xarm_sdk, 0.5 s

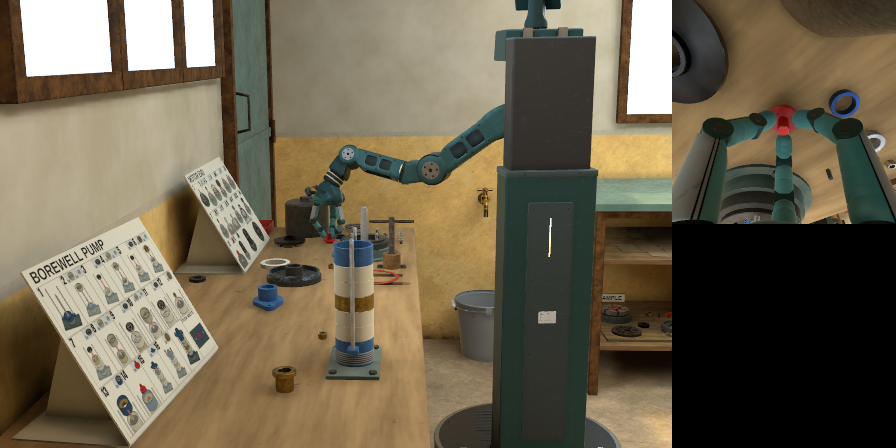R 269 558 31, 0 0 -100, 25 -97 0, 22, tips 0 -19 152, 17 10 153, -17 10 153. Base. Camera -2222 581 565, 98 -2 -20, -2 -100 -2
arm.set_servo_cartesian([268.6, 557.5, 31.4, -179.8, 0.2, 14.4])
arm.set_gripper_position(126)
arm.move_thumb(0.0, -18.7, 152.4)
arm.move_index(16.8, 9.7, 152.6)
arm.move_middle(-17.0, 9.8, 152.6)
base.move(0.0, 0.0, 0.0)

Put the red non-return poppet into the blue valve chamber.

arm.set_servo_cartesian([268.7, 557.5, 31.5, -179.8, 0.2, 14.4])
arm.set_gripper_position(0)
arm.move_thumb(0.0, -9.5, 152.4)
arm.move_index(7.8, 4.4, 152.7)
arm.move_middle(-8.7, 4.9, 152.7)
